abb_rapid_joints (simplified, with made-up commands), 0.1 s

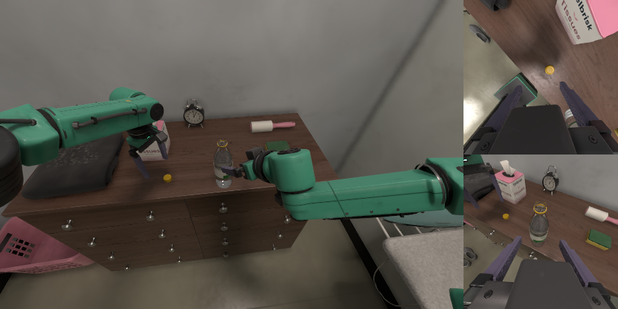R joints 103 60 -126 137 23 -49 83, 497 -74 185, 68 31 -66, 40 -92 -1, 80. L joints 105 22 -126 65 117 -71 91, 579 188 121, -1 0 -100, 84 -54 -1, 80. Torso joints 827. Camera 135 -10 600, 69 -8 -72, -12 -99 0
T_ROB_R: MoveAbsJ [102.9,59.8,-125.5,136.5,23.4,-48.7,83.1], v10, fine, tool0;
T_ROB_R: g_MoveTo 80.0;
T_ROB_L: MoveAbsJ [105.3,22.4,-125.7,65.5,117.1,-70.6,91.0], v10, fine, tool0;
T_ROB_L: g_MoveTo 80.0;
Set_torso [826.6];

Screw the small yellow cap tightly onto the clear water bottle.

T_ROB_R: MoveAbsJ [89.0,60.1,-122.5,128.8,1.8,-41.5,90.1], v600, fine, tool0;
T_ROB_L: MoveAbsJ [98.2,20.3,-123.6,59.9,113.1,-67.9,98.2], v300, fine, tool0;
Set_torso [825.6];
